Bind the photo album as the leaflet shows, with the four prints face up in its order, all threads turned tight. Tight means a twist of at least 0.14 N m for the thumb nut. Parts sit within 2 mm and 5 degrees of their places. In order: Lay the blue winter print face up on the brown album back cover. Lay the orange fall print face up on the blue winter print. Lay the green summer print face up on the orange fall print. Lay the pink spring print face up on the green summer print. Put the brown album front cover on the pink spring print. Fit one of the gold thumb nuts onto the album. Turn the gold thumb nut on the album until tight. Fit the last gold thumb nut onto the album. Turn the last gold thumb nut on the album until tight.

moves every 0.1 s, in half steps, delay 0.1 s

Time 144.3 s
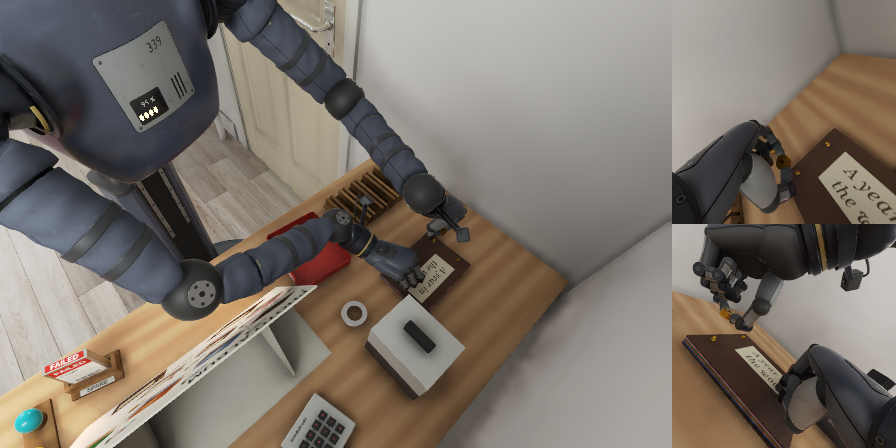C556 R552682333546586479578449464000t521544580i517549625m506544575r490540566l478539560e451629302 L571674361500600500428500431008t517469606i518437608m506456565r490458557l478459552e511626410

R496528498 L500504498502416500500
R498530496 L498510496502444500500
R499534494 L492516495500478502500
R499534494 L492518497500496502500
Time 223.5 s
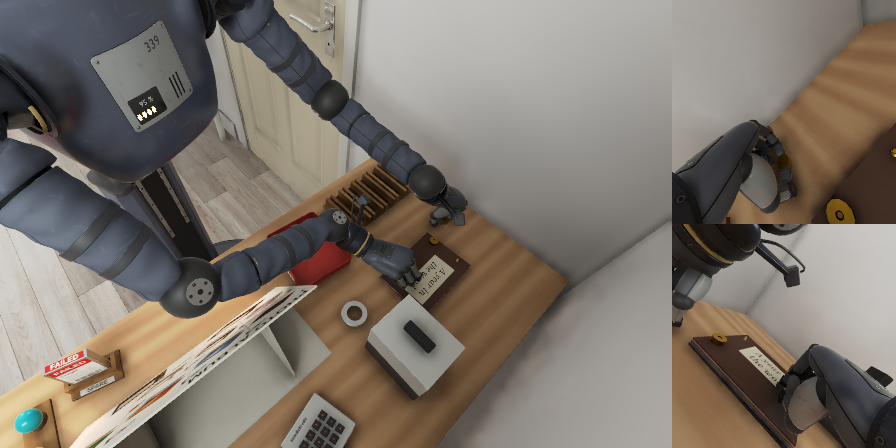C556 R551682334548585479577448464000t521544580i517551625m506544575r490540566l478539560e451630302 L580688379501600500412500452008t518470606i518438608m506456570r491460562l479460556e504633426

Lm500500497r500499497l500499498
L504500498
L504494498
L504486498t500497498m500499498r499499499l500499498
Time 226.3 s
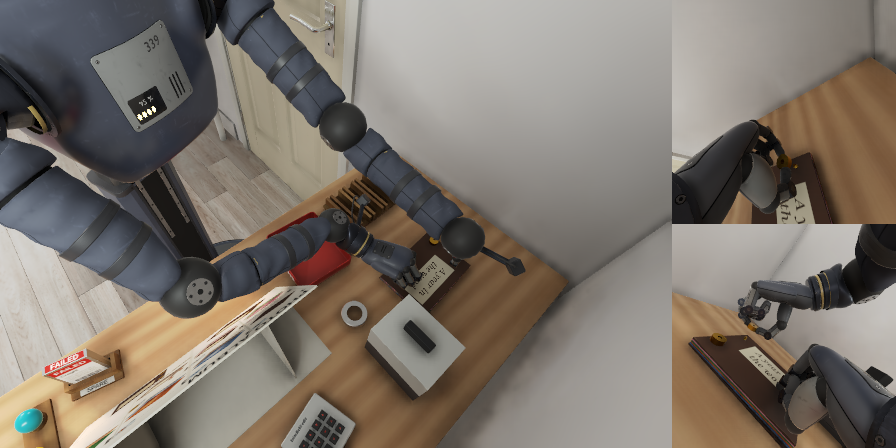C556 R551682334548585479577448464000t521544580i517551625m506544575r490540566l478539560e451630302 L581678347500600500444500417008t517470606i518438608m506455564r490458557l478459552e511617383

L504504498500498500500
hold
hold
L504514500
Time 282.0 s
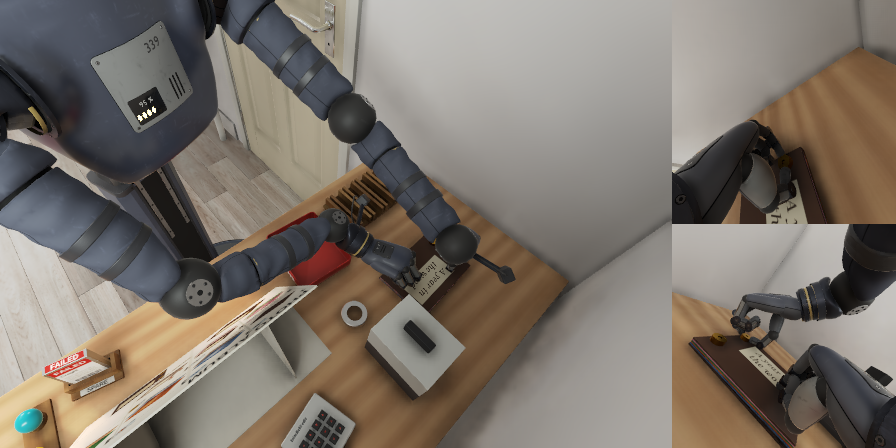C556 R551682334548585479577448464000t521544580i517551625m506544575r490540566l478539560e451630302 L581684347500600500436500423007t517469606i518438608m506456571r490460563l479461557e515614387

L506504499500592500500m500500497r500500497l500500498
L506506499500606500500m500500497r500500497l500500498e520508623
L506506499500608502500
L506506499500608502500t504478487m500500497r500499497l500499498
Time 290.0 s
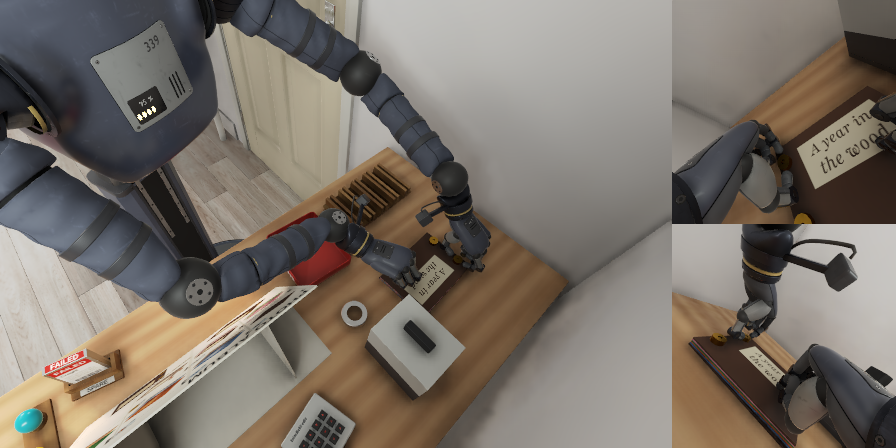C556 R551682334548585479577448464000t521544580i517551625m506544575r490540566l478539560e451630302 L582684347500600500430500572015t517474607i517432608m506457574r490460566l479461560e521615427

L506504499500504500500i500505500
Ri501495498 Li500501500
Lt500496497i501506497m500500499l500500499
L504506498500502502500t501487493i503514492m500500497r500500498l500500497
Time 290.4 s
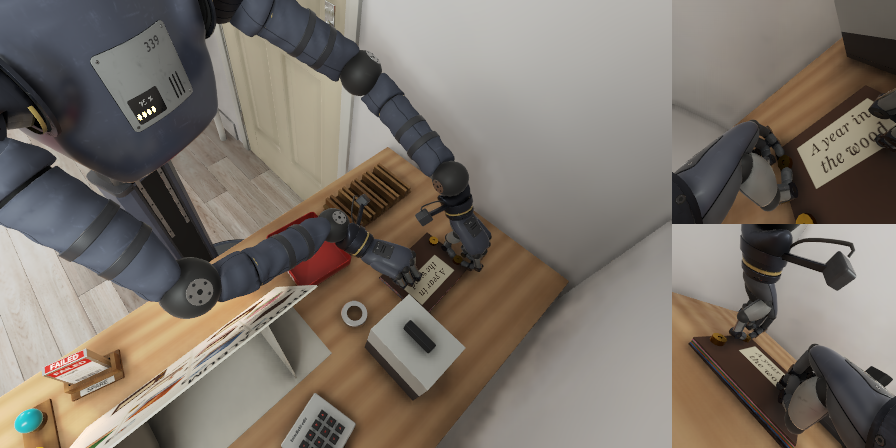C556 R551682334548585479577448464000t521544580i517551625m506544575r490540566l478539560e451630302 L582684347501600500432500573009t518471607i518437608m506457574r490460566l479461560e521615427

L504506498500504502500t502479488i505520486r500500497l501500497
L504504498500512500500i504520487m500500497
L504504498500526500500t502477488i505522487m500500497r500500497l501499498
L504504498500538500500m500500497r500500497l501499498
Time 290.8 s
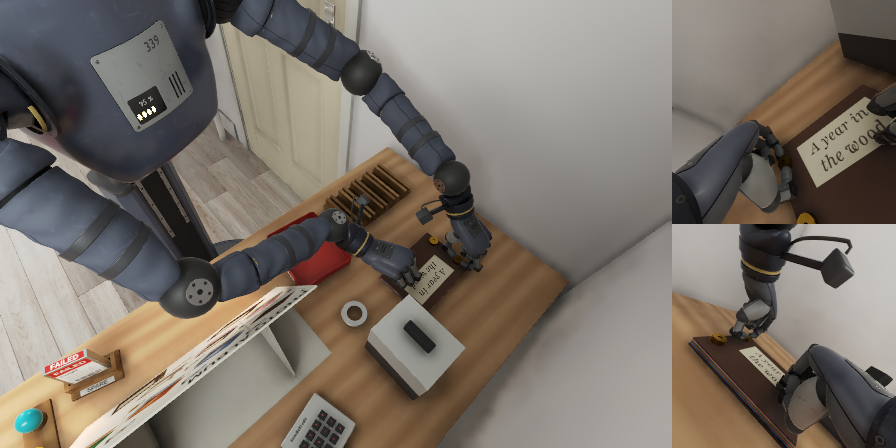C556 R551682334548585479577448464000t521544580i517551625m506544575r490540566l478539560e451630302 L582684347500600500437500578007t519469606i518437607m506457571r491460563l479461557e522614426

L502506496500548500500i505522486m500500497l500500498
L502506496502554502500t499478487m500500497r500500497l500500498
L502506496502558502500
L502508496500558500500i505523485m500500497r500499497l500499498
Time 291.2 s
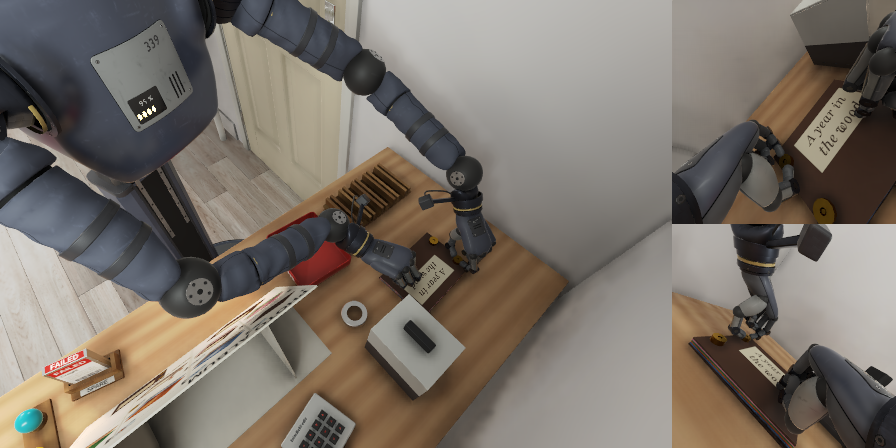C556 R551682334548585479577448464000t521544580i517551625m506544575r490540566l478539560e451630302 L583684347500600500463500593007t522469607i518438608m506456567r491460560l479460554e523612423

L500508496500558500500
L500506498500550500500
Ri501494498 L500506498500530500500t496479486i505523484m500499498r499499499l500499499
hold
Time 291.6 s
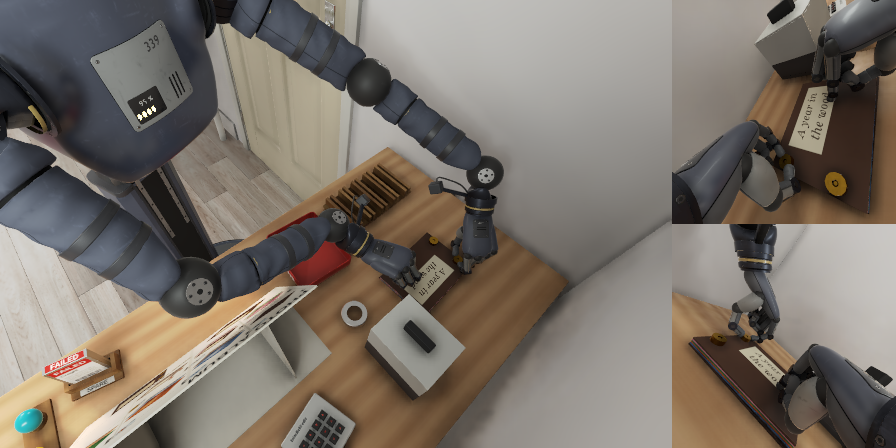C556 R551682334548585479577448464000t521544580i517551625m506544575r490540566l478539560e451630302 L583684346500600500502500600006t523469607i518438609m506456565r491459557l479459552e524610409

hold
L500508498502500502500t497481489i505520487r500499499
Lt498492496i502509495
L500508500502498500500t500501500i500499500r500501500
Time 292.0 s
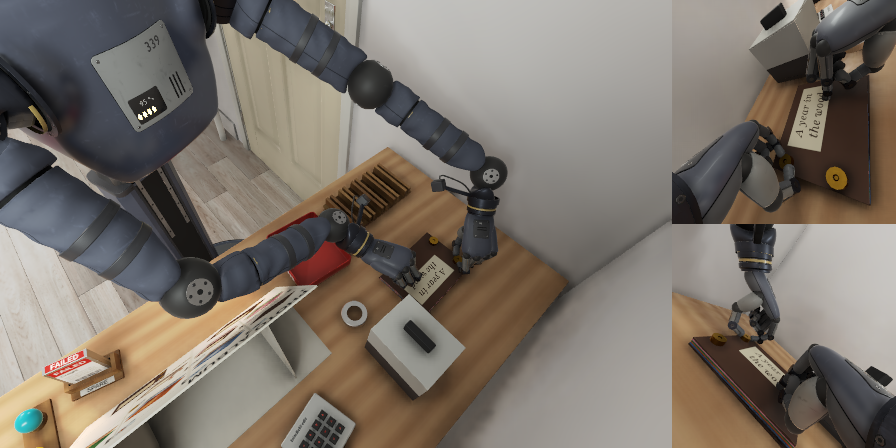C556 R551682334548585479577448464000t521544580i517551625m506544575r490540566l478539560e451630302 L583684346500600500506500600007t523469607i518438609m506455563r490458556l478459551e525609407

Lt501502500i500498500r500501501
L502508500502492500500t501503500i500496500
L506506501500482500500t500505502i499496500
L506504501500464500500t497506501i499494499m500501504r500500503l500502502
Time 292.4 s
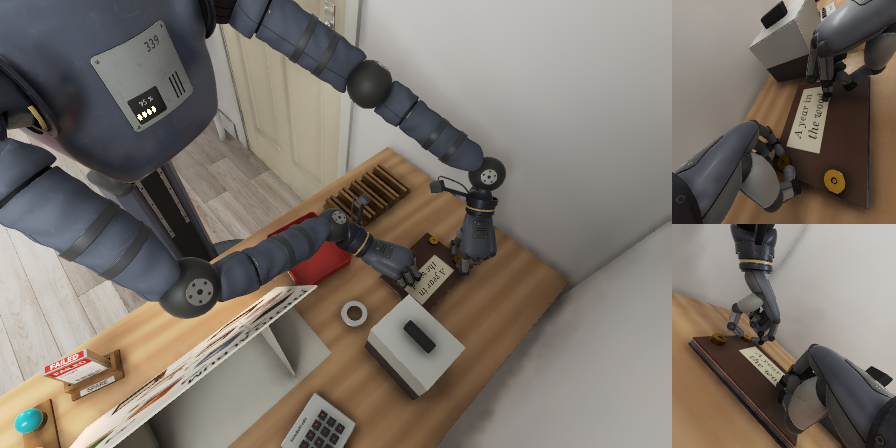C556 R551682334548585479577448464000t521544580i517551625m506544575r490540566l478539560e451630302 L582684346500600500503500600010t523471607i518436609m506455563r490459557l478459551e524610409

L506504503502444500500t495503499i499496499m500502507l501503503
L502504500500434500500m500501509l500502505
L502504498498432500500t497499499r500501505e487516549
L502506498500432502500m500499504l500500503e477530528
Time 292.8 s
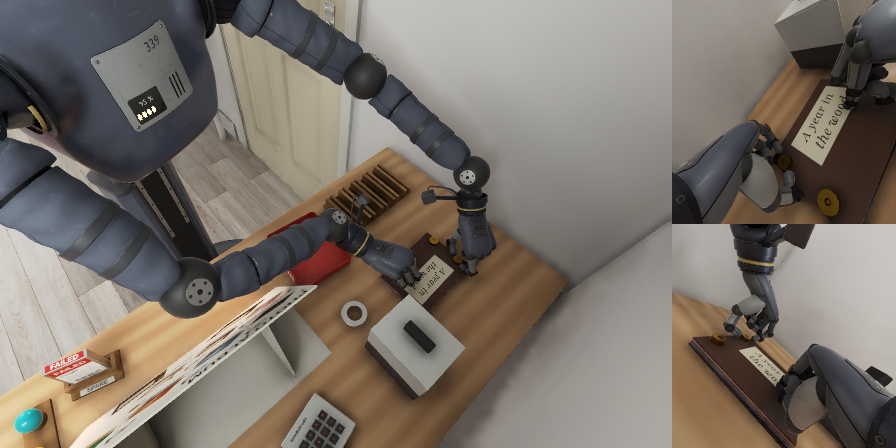C556 R551682334548585479577448464000t521544580i517551625m506544575r490540566l478539560e451630302 L582684347500600501461499592016t519475607i517431608m506457571r490459560l478461555e522614424

L502504498500436502500t499500500i500501500r500500504
L504504498500460500500r500500502l501500502
Lm500500501r500500502
L506504499500498500500l500500502
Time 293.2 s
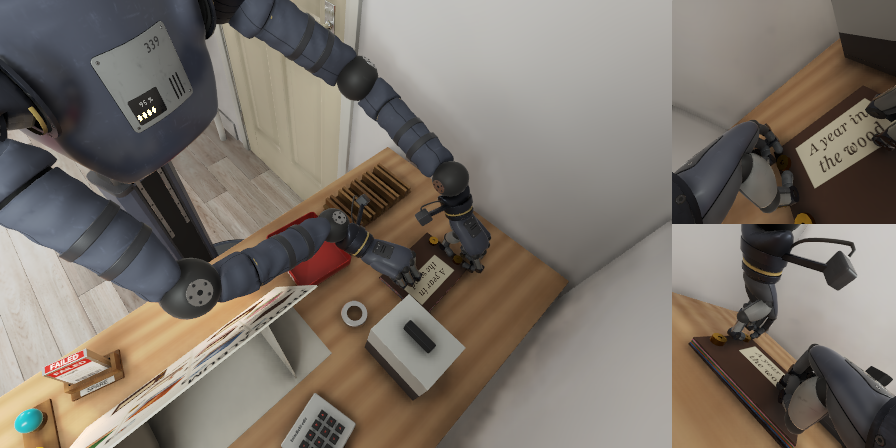C556 R551682334548585479577448464000t521544580i517551625m506544575r490540566l478539560e451630302 L582684347500600500431500572016t518475607i517431608m506456573r490460565l479461558e519618426

hold
Lt500496500i501504500
Lt500495500i501505500
L504506500500502500500i501505500
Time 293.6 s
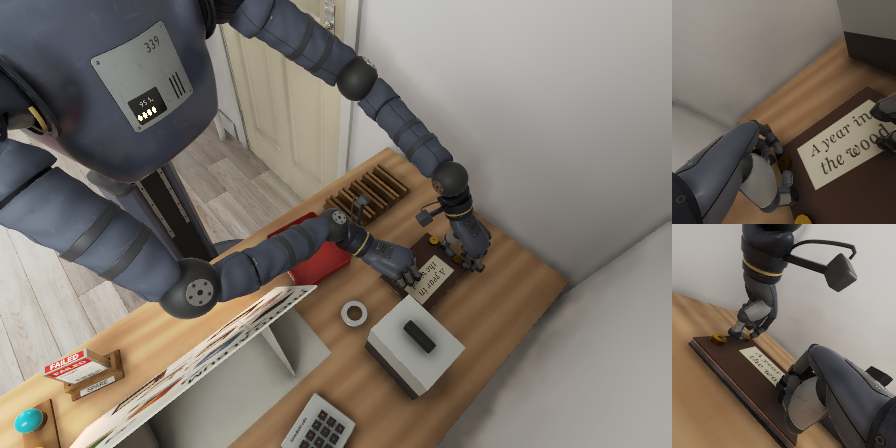C556 R551682334548585479577448464000t521544580i517551625m506544575r490540566l478539560e451630302 L582684347500600500431500572014t518474607i518433608m506457574r490460566l478461560e519618426

Lt500497500i500505500
L504504498500502502500i500505500
L504504498500504502500t500499498i501504498
Lt501490494i502512493m500500497r500499498l501499498
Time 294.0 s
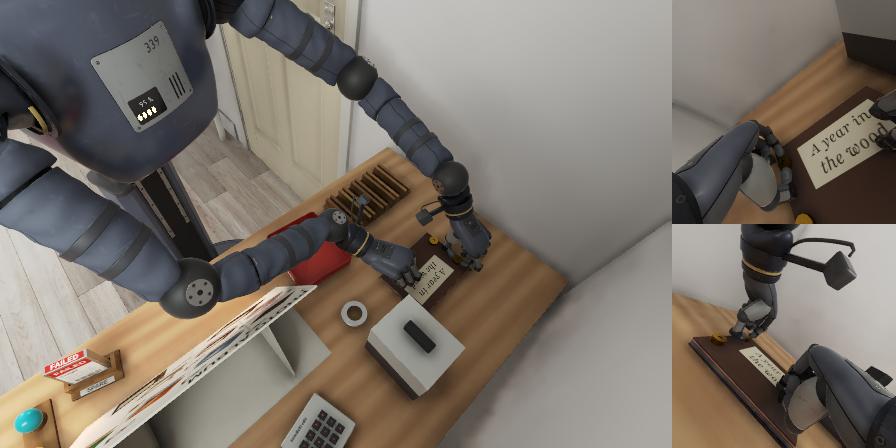C556 R551682334548585479577448464000t521544580i517551625m506544575r490540566l478539560e451630302 L582684347500600500432500573009t517471607i518438608m506457574r490460566l478461560e519617426

L504506500502502500500t502481490i504518488r500500497
L504504498502502500500t502480490i504520487m500500497l501499497
L504504498500502500500t502480490i504521487m500500497r500500497
L504506498500504502500t502482491i504519489m500500497r500500497l500500498
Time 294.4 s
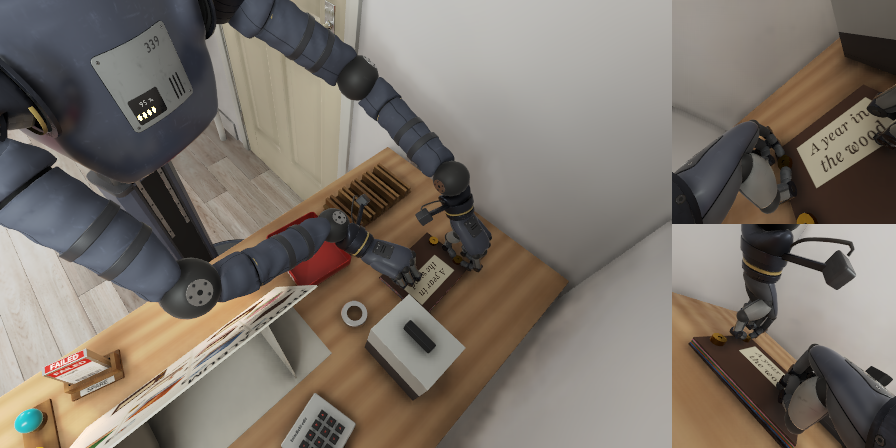C556 R551682334548585479577448464000t521544580i517551625m506544575r490540566l478539560e451630302 L582684347500600500433500574007t518469606i518438608m507456571r490460563l479460557e519617426

L504506498500504502500t501486493i503516491m500500497r500500497l500500498
L504506498500508500500t500487494m500500497r500500497l500500498
L502506498500520500500t500484492i502517489m500500497r500500497l500499498
L502506496500534500500t500482491i499518488m500500497l500499498
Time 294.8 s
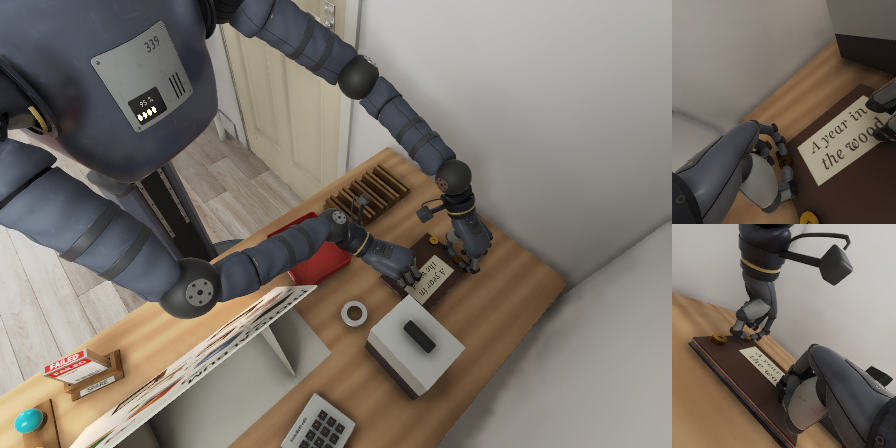C556 R551682334548585479577448464000t521544580i517551625m506544575r490540566l478539560e451630302 L582684347500600500439500580007t519469606i523438608m507456566r490460559l479460554e520616426

L502508498500546502500t501480489i499520486m500500497r500499498l500499498
L506506501502552500500t502478487i502523484m500499498l500499498
Ri501494497 L508508501500554500500i505523484m500499498
L506508499500556500500m500499499r499499499
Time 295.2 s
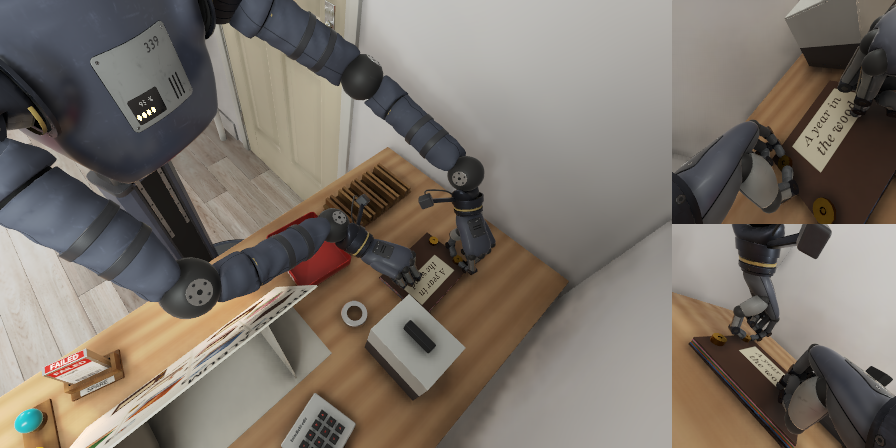C556 R551682334548585479577448464000t521544580i517551625m506544575r490540566l478539560e451630302 L582684347500600500472500596008t522469607i518438609m507456563r491459557l478458552e522614420

L504508498500556500500l500500499
L504508498500552502500
L502508498500534502500t494478487r500499499
hold
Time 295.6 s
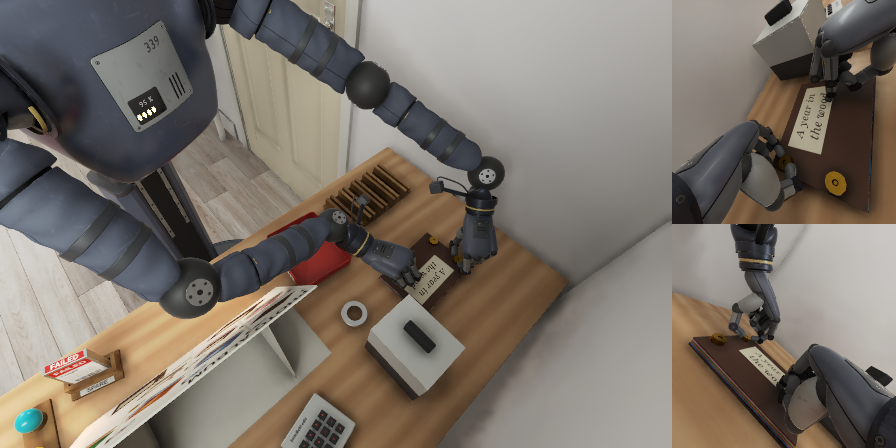C556 R551682334548585479577448464000t521544580i517551625m506544575r490540566l478539560e451630302 L582684346500600500505500600007t526469606i518439608m507455563r490458556l478458551e524610407

hold
hold
Lt497489495i503513493
L504508500t500501500i500501500
Lt500502500i500499500
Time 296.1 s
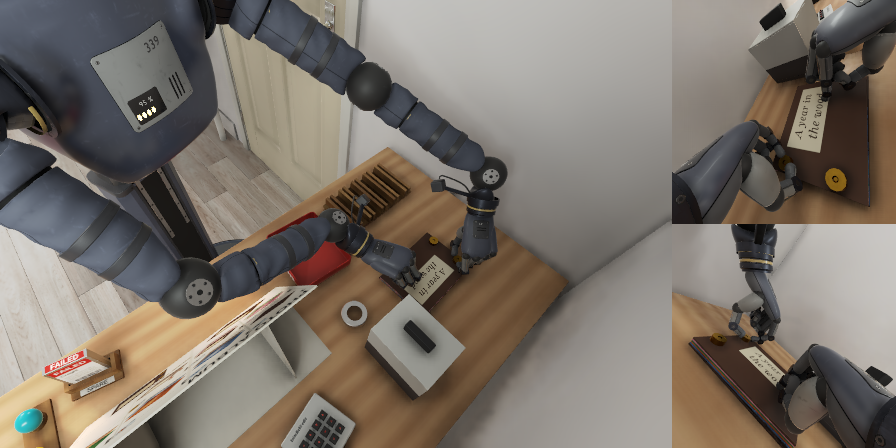C556 R551682334548585479577448464000t521544580i517551625m506544575r490540566l478539560e451630302 L582684346500600500506500600007t526468607i518438609m507455563r490458556l478458551e524610407

Lt500504501i499497500
Lt499504501i499496500
Lt498508501i499491499m500501503r500501502l500501501
Lt495514503i498484499m500501506r500503503l501503503
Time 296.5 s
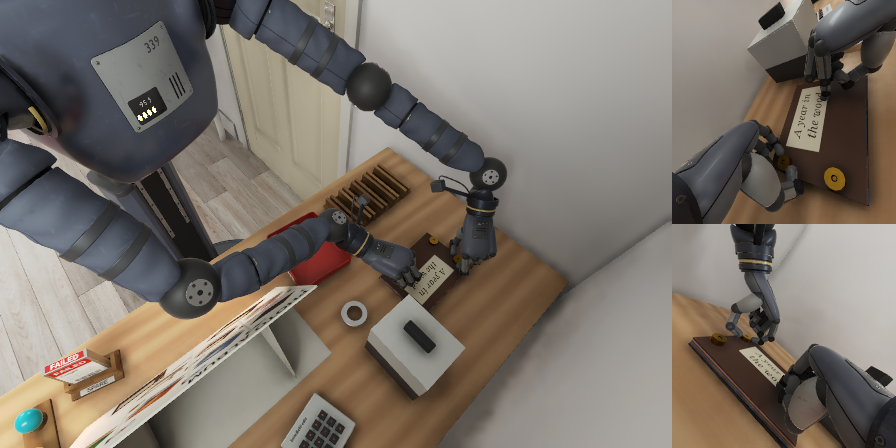C556 R551682334548585479577448464000t521544580i517551625m506544575r490540566l478539560e451630302 L582684346500600500507500600012t526472607i517435609m507455563r490458556l478458551e524610407

Lt493510500i498487500r500501506l501502505
Lt493508500i499492501m500500506r500501504
Lt495503499m500500506r500500503
Lt497502500r500500502l500500502
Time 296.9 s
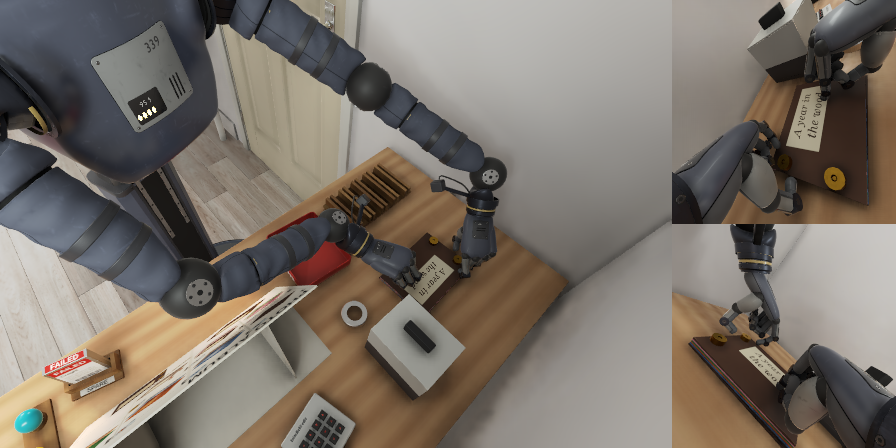C556 R551682334548585479577448464000t521544580i517551625m506544575r490540566l478539560e451630302 L582684346500600500507500600031t518485608i516420609m507456570r490460562l479461556e524610407

Lr500500502
Lr500500502l500500502
Lr500500502
Lr500500502l501500502
Lr500500502
R499530494 L504496498
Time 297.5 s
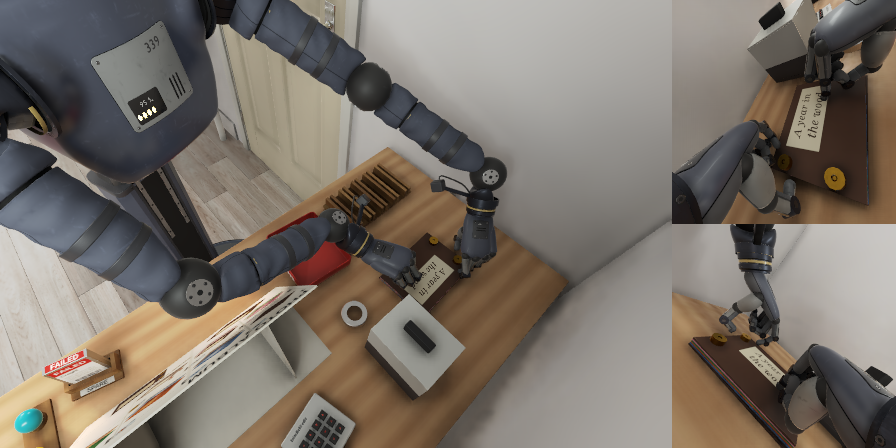C556 R551682334548585479577448464000t521544580i517551625m506544575r490540566l478539560e451630302 L582684346500600500507500600032t516486608i516420609m507456574r490460565l479461559e524610407

R499520492 L504484498
R501506490 L500470504
R503492490 L491456509
R501476494e505490486 L478446522
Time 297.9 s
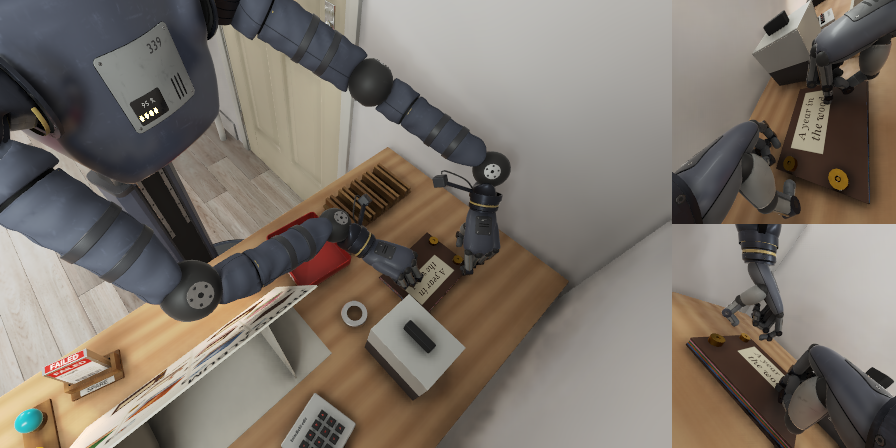C556 R552681333546586479578450463000t521544580i518546624m506544575r490540566l478539560e451630301 L582678347500600500506500600032t516486608i516420609m507456574r490460566l479461559e525610415

R498460502i500498499 L462444534
R490452519i499503501 L458450540
R480454540 L465460533
R472456553i499504502 L476474522
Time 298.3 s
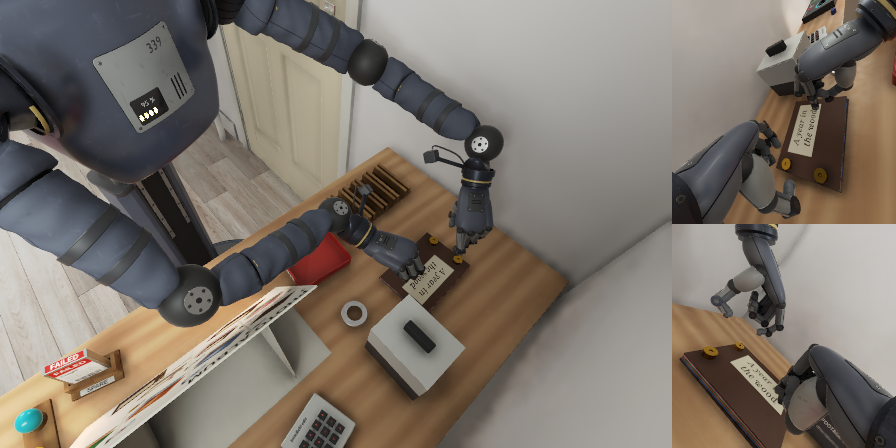C556 R550672337545587479578450463000t521544580i518545624m506544575r490540566l478539560e451629299 L574667355501600500506500600032t516486608i516420609m507456574r490460566l479461559e523609433

R470454557i500502501 L485486513
R475458550e507498515 L491492505
R480468538 L496496502
R485478529
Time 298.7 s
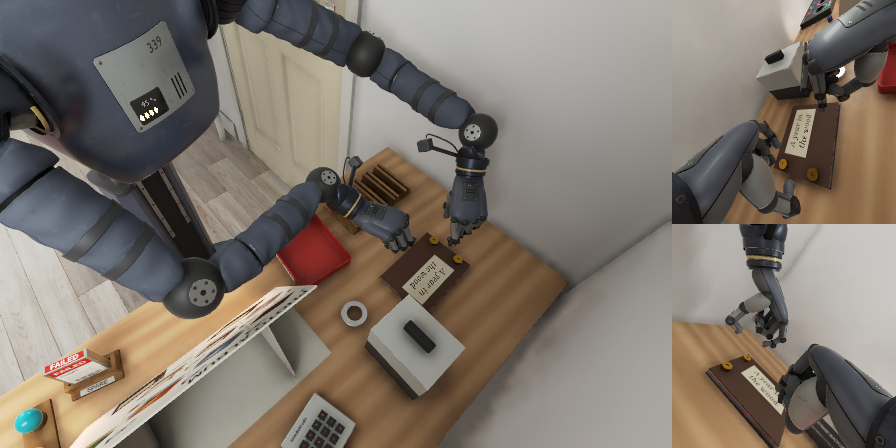C556 R544664346546587479578450463000t521544580i518548625m506544575r490540566l478539560e452629302 L572665356500600500506500600032t516486608i516420609m507456574r490460566l479461559e522609437

R490488517
R495494510
R498498504
hold
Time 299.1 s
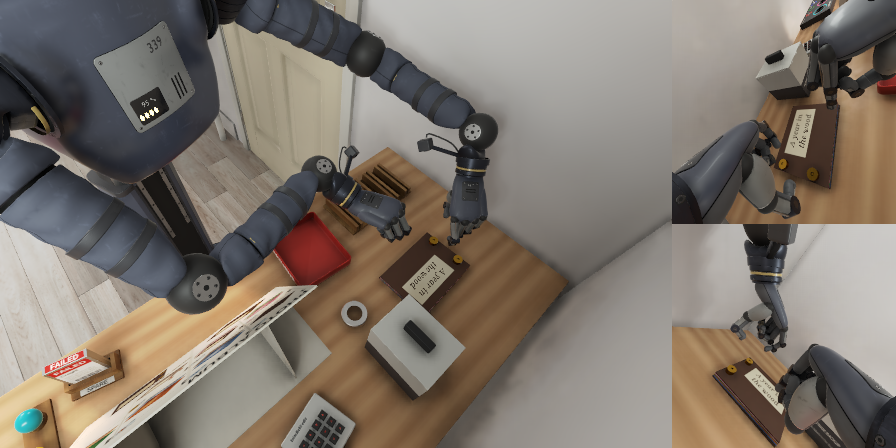C556 R543661350545587479578450463000t521544580i518548624m506544575r490540566l478539560e452629304 L572665357500600500506500600032t516486608i516420609m507456574r490460566l479461559e523609437

R500500500
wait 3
L498500500
L496498502
L496498502
hold
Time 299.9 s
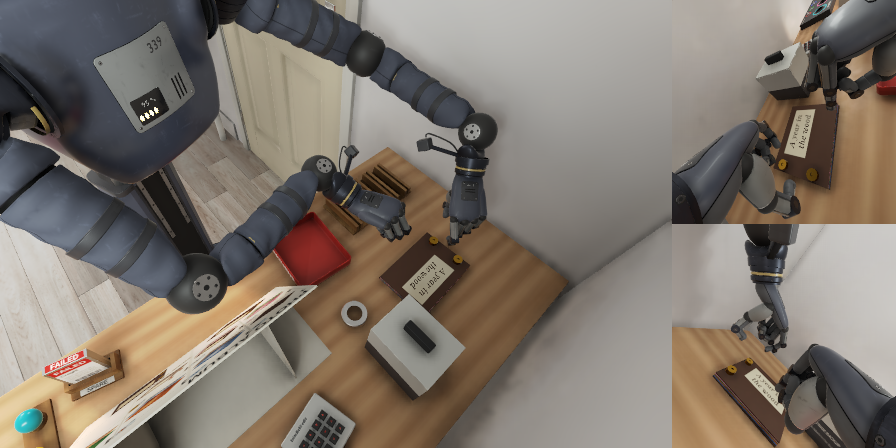C556 R543661350545587479578450463000t521544580i518548624m506544575r490540566l478539560e452629304 L571664357500600500506500600032t516486608i516420609m507456574r490460566l479461559e522609437

hold
hold
hold
hold
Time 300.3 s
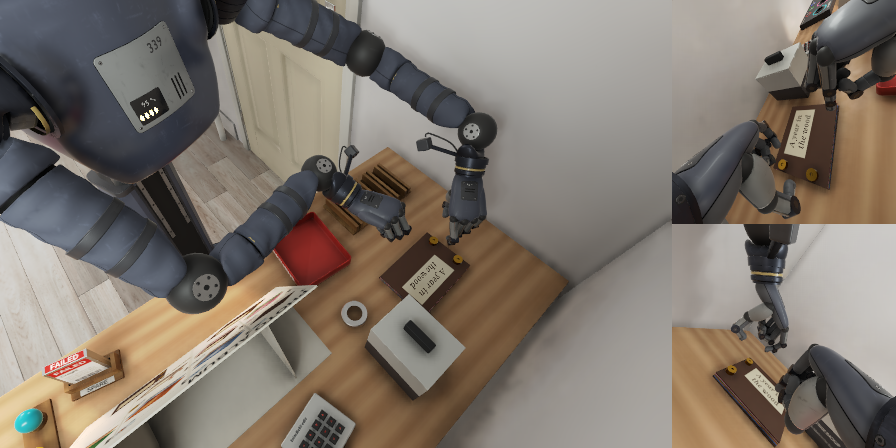C556 R543661350545587479578450463000t521544580i518548624m506544575r490540566l478539560e452629304 L571664357500600500506500600032t516486608i516420609m507456574r490460566l479461559e522609437

hold
hold
hold
hold
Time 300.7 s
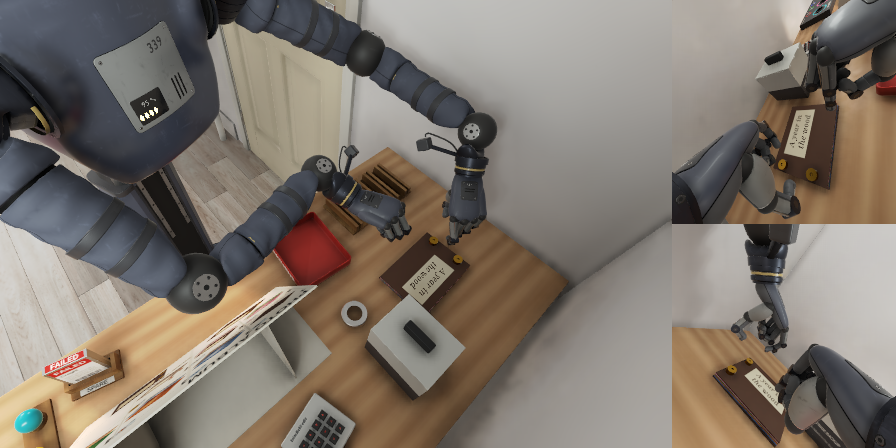C556 R543661350545587479578450463000t521544580i518548624m506544575r490540566l478539560e452629304 L571664357500600500506500600032t516486608i516420609m507456574r490460566l479461559e522609437

done
